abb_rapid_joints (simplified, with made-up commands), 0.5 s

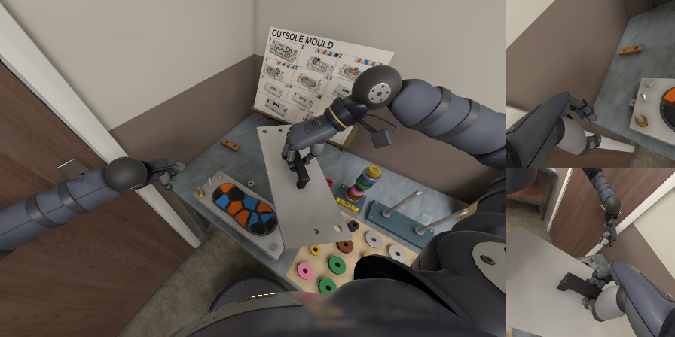R joints 71 74 -60 129 108 -69 -25, 377 -204 271, 0 -1 -100, 22 98 -1, 1, tips 15 39 123, 25 57 125, 6 53 123, -10 43 56, -22 42 51. L joints 62 51 -77 121 36 -77 70, 512 171 129, 0 0 -100, -100 2 0, 23, tips 15 -28 125, 24 -65 126, 7 -66 126, -10 -40 66, -21 -39 60. Torso joints 725. Base. Head -14 52. Camera 124 -19 629, 60 -15 -79, -25 -97 0
T_ROB_R: MoveAbsJ [71.1,74.5,-59.7,129.3,107.9,-69.0,-24.7], v10, fine, tool0;
T_ROB_R: g_MoveTo 1.0;
T_ROB_R: Set_thumb [14.9,38.7,122.7];
T_ROB_R: Set_index [24.6,56.7,124.7];
T_ROB_R: Set_middle [5.6,52.7,123.5];
T_ROB_R: Set_ring [-9.9,43.2,55.9];
T_ROB_R: Set_little [-21.7,41.7,50.5];
T_ROB_L: MoveAbsJ [62.3,50.7,-77.1,120.5,35.9,-76.8,70.3], v10, fine, tool0;
T_ROB_L: g_MoveTo 22.5;
T_ROB_L: Set_thumb [14.8,-28.1,124.6];
T_ROB_L: Set_index [23.9,-65.4,125.6];
T_ROB_L: Set_middle [6.6,-65.9,125.7];
T_ROB_L: Set_ring [-9.9,-39.7,66.4];
T_ROB_L: Set_little [-21.5,-39.0,59.9];
Set_torso [724.8];
Set_base [0.0,0.0,0.0];
Set_head [-14.2,52.1];

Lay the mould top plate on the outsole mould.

T_ROB_R: MoveAbsJ [72.1,55.5,-61.8,120.7,109.4,-77.5,-37.8], v200, fine, tool0;
T_ROB_R: g_MoveTo 0.0;
T_ROB_R: Set_thumb [20.0,63.0,111.6];
T_ROB_R: Set_index [20.6,40.3,117.3];
T_ROB_R: Set_middle [5.6,46.4,120.9];
T_ROB_R: Set_ring [-10.1,43.0,55.8];
T_ROB_R: Set_little [-21.2,41.3,50.8];
T_ROB_L: MoveAbsJ [62.2,50.9,-77.1,120.8,35.8,-76.8,70.4], v10, fine, tool0;
T_ROB_L: g_MoveTo 22.2;
T_ROB_L: Set_thumb [14.7,-28.7,125.1];
T_ROB_L: Set_ring [-9.9,-39.8,66.5];
T_ROB_L: Set_little [-21.3,-39.0,59.9];
Set_head [-14.1,52.0];
